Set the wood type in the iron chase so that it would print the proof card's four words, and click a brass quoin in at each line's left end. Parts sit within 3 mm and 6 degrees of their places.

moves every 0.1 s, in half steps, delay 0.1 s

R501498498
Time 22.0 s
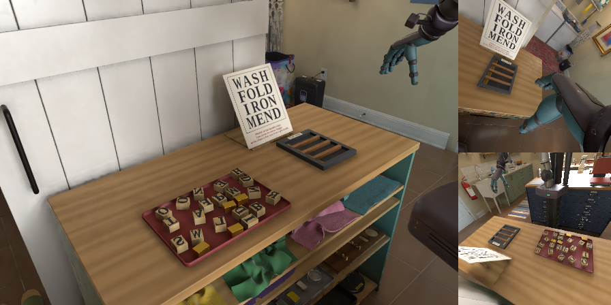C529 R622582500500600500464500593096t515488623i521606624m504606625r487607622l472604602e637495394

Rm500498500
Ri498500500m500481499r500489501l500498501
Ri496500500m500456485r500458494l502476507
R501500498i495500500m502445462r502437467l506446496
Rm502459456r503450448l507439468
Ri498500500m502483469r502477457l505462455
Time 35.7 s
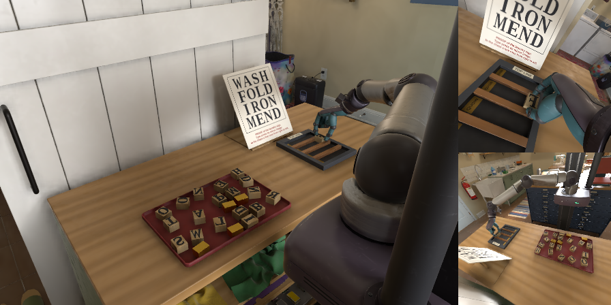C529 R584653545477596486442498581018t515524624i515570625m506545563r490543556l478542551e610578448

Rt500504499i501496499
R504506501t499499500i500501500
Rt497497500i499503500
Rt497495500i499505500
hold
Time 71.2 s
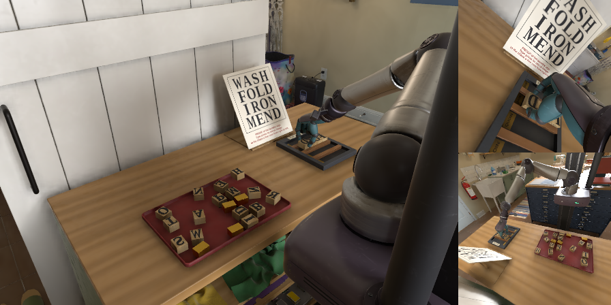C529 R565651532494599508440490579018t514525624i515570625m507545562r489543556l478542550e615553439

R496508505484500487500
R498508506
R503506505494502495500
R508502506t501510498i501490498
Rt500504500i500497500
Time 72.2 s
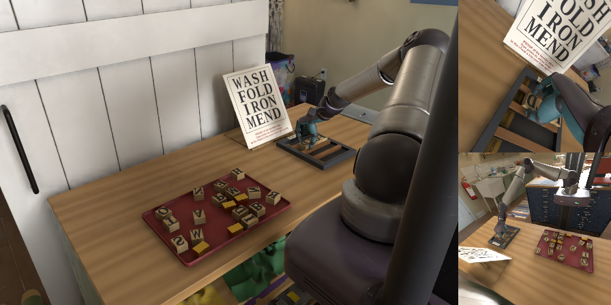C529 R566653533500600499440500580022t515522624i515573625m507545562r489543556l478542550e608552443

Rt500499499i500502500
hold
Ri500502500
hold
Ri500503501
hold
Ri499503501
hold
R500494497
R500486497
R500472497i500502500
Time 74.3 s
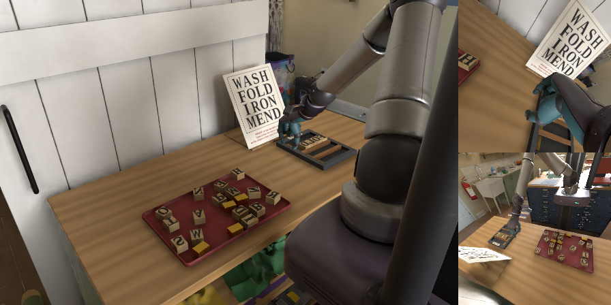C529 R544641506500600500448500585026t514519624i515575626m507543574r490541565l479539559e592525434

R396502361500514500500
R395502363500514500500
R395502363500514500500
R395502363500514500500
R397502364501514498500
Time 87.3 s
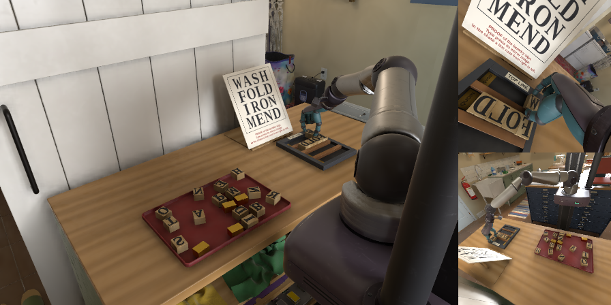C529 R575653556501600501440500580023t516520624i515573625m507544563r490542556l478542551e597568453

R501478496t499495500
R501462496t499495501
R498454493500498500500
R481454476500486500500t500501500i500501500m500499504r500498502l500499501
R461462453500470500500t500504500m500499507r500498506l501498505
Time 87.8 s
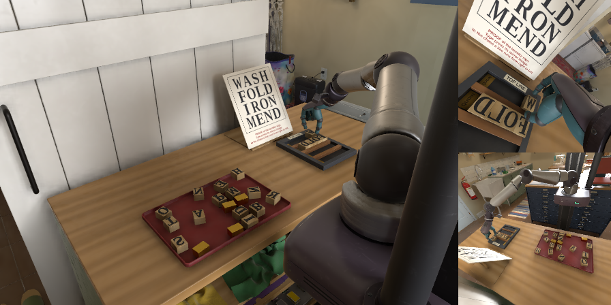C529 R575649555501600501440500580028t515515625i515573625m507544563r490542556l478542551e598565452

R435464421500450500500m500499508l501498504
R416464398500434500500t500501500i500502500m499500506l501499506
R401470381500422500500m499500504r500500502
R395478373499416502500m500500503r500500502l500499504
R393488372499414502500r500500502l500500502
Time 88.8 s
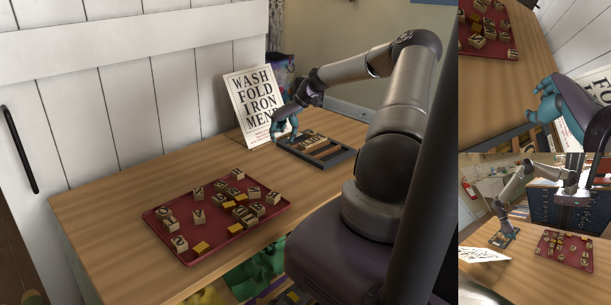C529 R541641515500600501400500498026t515518624i515575625m507543574r490540565l478539559e603552446

R393502369499416502500
R393502369500416500500
R393502369498416499500
R393504372498414499500
R393504372498414499500
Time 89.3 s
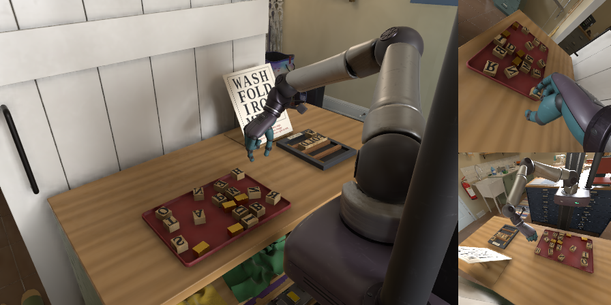C529 R518642489500600501419500442026t515518624i515575625m507543574r490540566l478539559e593551450

R393504372498414499500
R393504372498416499500e396516523
R394508370498416499500
R396516371500416500500
R398524375500418500500
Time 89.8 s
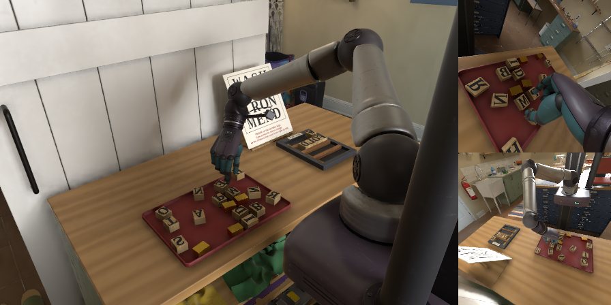C529 R496643463500600500466501406026t515518624i515575625m507543574r490540566l478539559e573553455

R409530387500426500500
R420532401500436500500
R440528425500452500500
R457522445500464500500
R477514468
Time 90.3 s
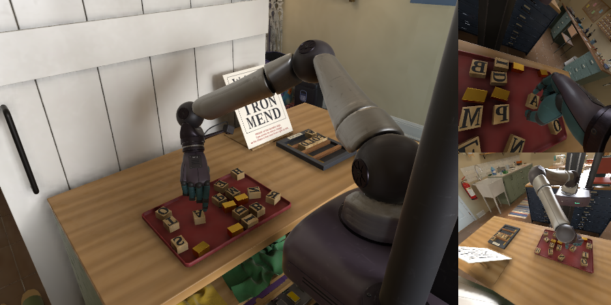C529 R479648442500600501513500401026t515518624i515575625m507543574r490540566l478539559e548559455

R490506484
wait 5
R503500500
hold
hold
R503498500
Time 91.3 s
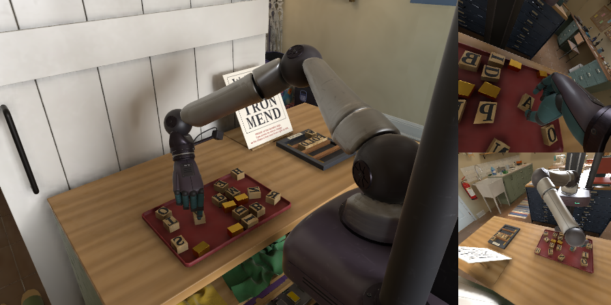C529 R475651437500600501525500403026t515518624i515575625m507543574r490540566l478539559e543560454

R503498500
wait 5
R504502501
R507504501499498502500
R507510501
R506514499
R503518500
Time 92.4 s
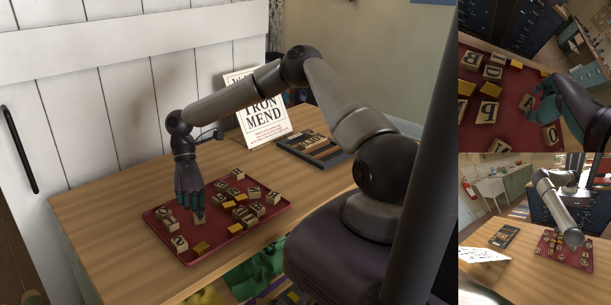C529 R475651437500600500525500403026t515518624i515575625m507543574r490540566l478539559e543561454

R501518498t500505500i500495500
R501514498
R501510498t500505500i500495500
Rt500505500i500495500
Rt500503499i500497499
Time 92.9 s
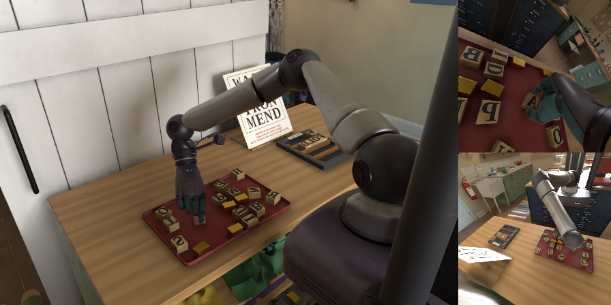C529 R475655437500600500526500403020t515522625i515571625m507543574r490540566l478539559e542563455

Rt501508498i501492498m500500498r500500498l501500499
R500498500t502514497i502487497m500500497r500500497l501500497
R501488498t501514497i502486497m500500497
R501474498t501514497m500500497r500500497l500500497
R503454500i501486497m500500497r500500497
R503442500m500500497l500500498e513476497
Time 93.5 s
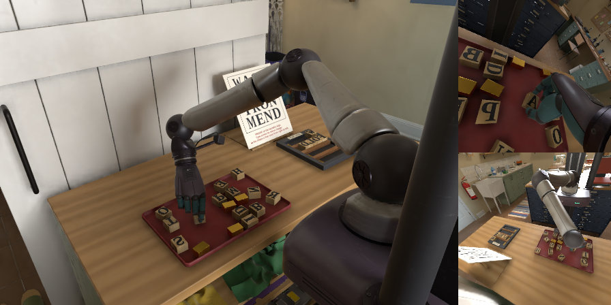C529 R475654437500600500526500403017t515524624i516570625m507543571r490540563l479540556e543562455

R503452500m500500497r500500497l501501498e510482498
hold
Rm500500497r500501497l500501498
hold
hold
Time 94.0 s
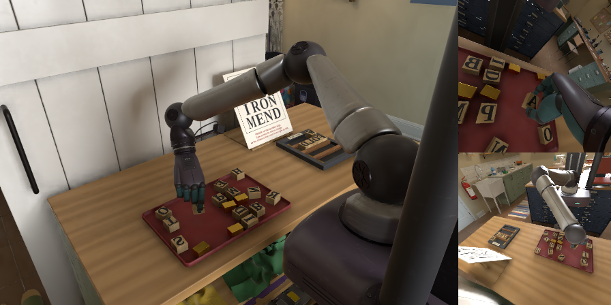C529 R475646438499600500526500403017t515524624i515570625m507543566r490540559l479541553e545558454

R519490518500516500500m500501498r499501498l500501498
R538482542500532500500
R565470576500554500500
R584466599500568500500m500501499r500502499
R597468612500578500500
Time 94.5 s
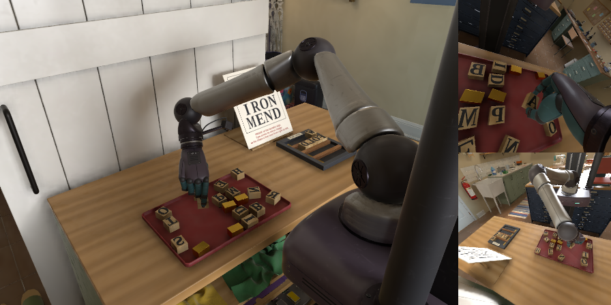C529 R480644443500600500511500401018t515524624i515570625m507544563r490542556l478542551e552556455

R600474618500582500500
R602484619499584502500
R602492619500584500500e615494485
R602498619500584500500
R602500619500582500500
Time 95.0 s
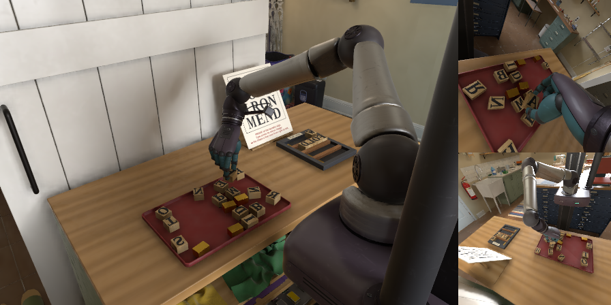C529 R497639464500600500461500408018t515524624i515570625m507545563r490543556l478542551e578551453

R602500619500582500500
R600500618502582501500
R600500618502584501500
R600498618502584501500
R602498619501584498500
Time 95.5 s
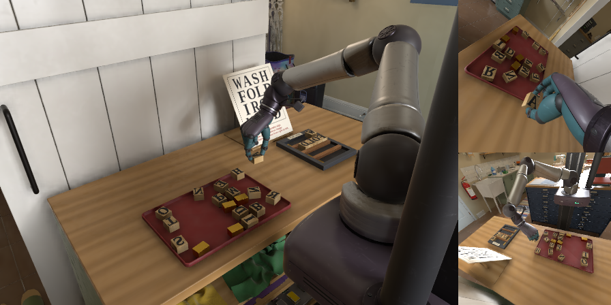C529 R520640492499600500413499450018t515524624i515570625m507545563r490543556l478542551e595550449

R600498618501584498500
R600500618501584498500
R600500618503584500500
R600500618502584501500
R600504618503584500500
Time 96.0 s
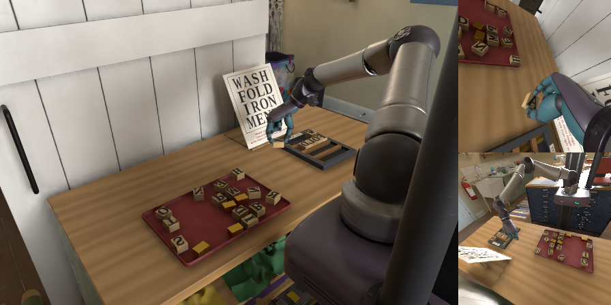C529 R541640516500600500400500508018t515524624i515570625m507545563r490543556l478542551e602550446

R599512616503584500500t500514497
R597520615503582500500
R587526605503574500500
R578528592501566498500
R558524571501550498500
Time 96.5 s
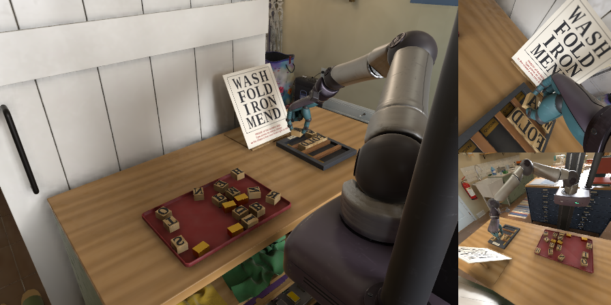C529 R559642538500600500418500557018t514524624i515570625m507545563r490543556l478542551e601554448

R541518551501536498500
R523510529501522498500
hold
hold
hold
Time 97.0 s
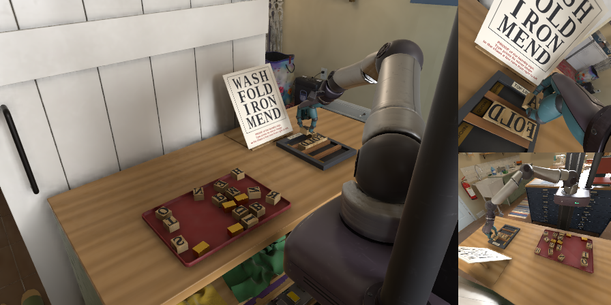C529 R570647551500600500440500580018t514524624i515570625m507545563r490543556l478542551e597559451

hold
hold
R498498496
R497498495
hold
hold
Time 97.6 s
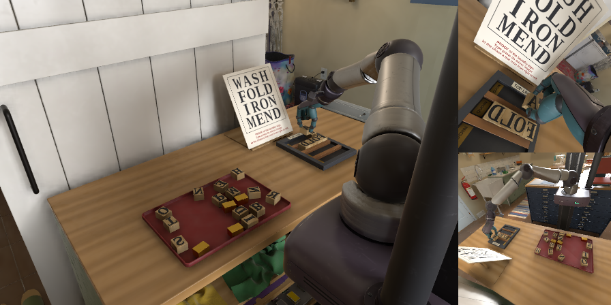C529 R569647551500600500440500580018t514524624i515570625m507545563r490543556l478542551e597558451

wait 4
R498504499495500496500
R497510497489502494500
R496518499488502493500
R496522499489502494500
R498518499494500495500
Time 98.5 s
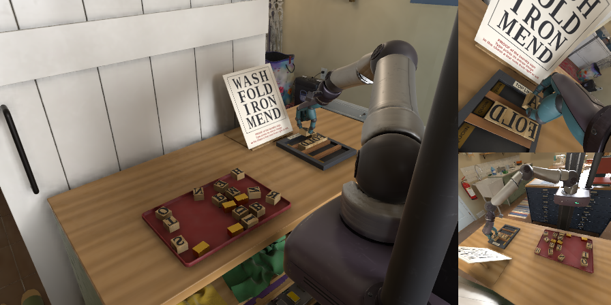C529 R569648551503600496440505580018t514524624i515570625m507545563r490543556l478542551e594560452

R498512499
R497506500
R496502502
R498502499507500504500
R501504496515500510500
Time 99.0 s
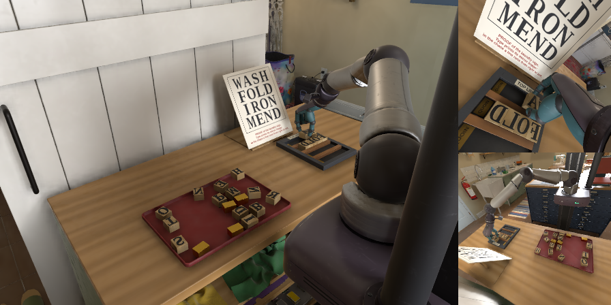C529 R569651551505600493441509580018t514524624i515569625m507545563r490543556l478542551e591562454

R504506493517500511500
R505508494512500510500
R507506498
R507504501t501511498i502491498
R507500501t500504499i500497499
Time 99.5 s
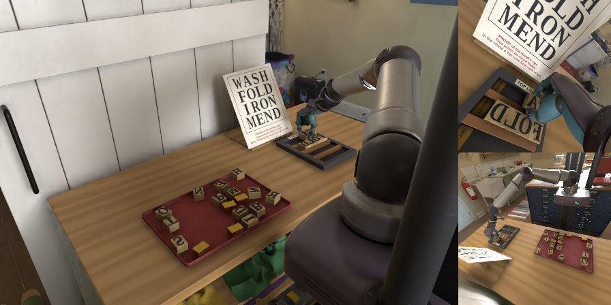C529 R569653551499600501440499580019t514523624i515569625m507545563r490543556l478542551e598562452

Rt500499500i500501500
Rt500497500i500503500
R501500498t500496500i500503500
hold
hold
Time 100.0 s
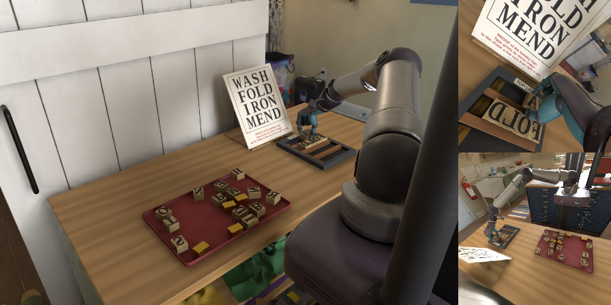C529 R570653552499600501440498580022t515522624i515572625m507545563r490543556l478542551e598563452

Rt499496500
hold
Rt499495500
hold
Rt498494501
hold
Rt498493501
hold
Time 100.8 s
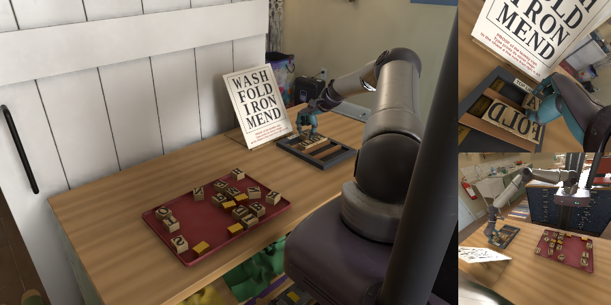C529 R570653552499600501440498580023t515521624i515573625m507545563r490543556l478542551e598563452

R501494496t498492500
R500486497
R500472497
R500458497t499492501
R491452485500492500500
R473456463500478500500t501501500m500499502r500499502l500499501e520470482
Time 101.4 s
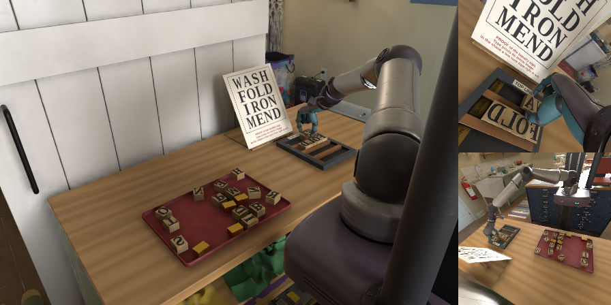C529 R570650552499600501441498580029t513515625i515573625m507545563r490543556l478542551e598561451

R449462433500458500500t502506499m500499506r500498504l500498504
R426462401500440500500t502507499r500497505l500499503
R411464378500424500500t501503500i500502500m500500506r500499506l501499505
R401472365500416500500m500500506
R398482360500412500500r500500504l500500503
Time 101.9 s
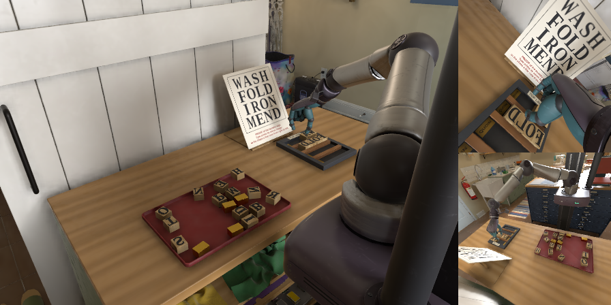C529 R560642538499600501420499560025t515519624i515574625m507544569r490540561l478540555e603553446

R396492358500412500500l500500502
R395498360499412502500r500500502l500500502
R396502358497412500500m500500501
R396502358497412500500r500500501
R394502357498410499500
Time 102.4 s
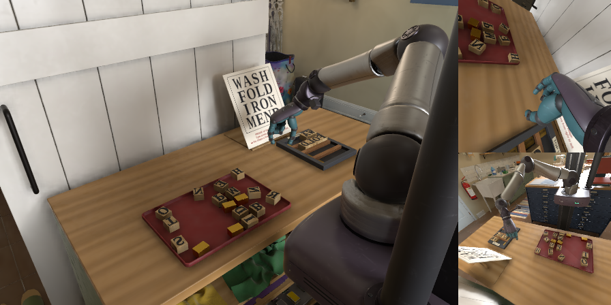C529 R541641513499600501400499509026t515518625i515575625m507544573r490541565l478540559e605550444

R396502358500410500500l501499501
R396502358500412500500
R398502360499412502500e440508529
R396502358497412500500e428510532
R398504360498412499500
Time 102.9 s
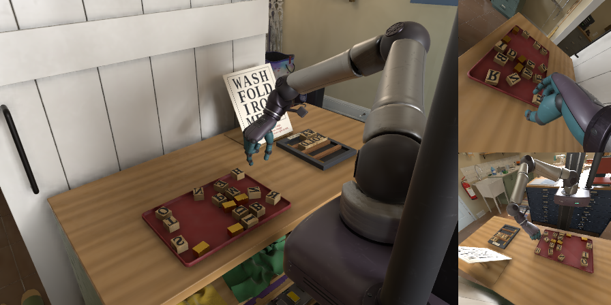C529 R520641485499600500414500449026t515518625i515575625m507544574r490540566l479539560e595549448

R398502360500412500500
R398502360500412500500
R398502360500414500500
R398504360500414500500
R399506361500414500500
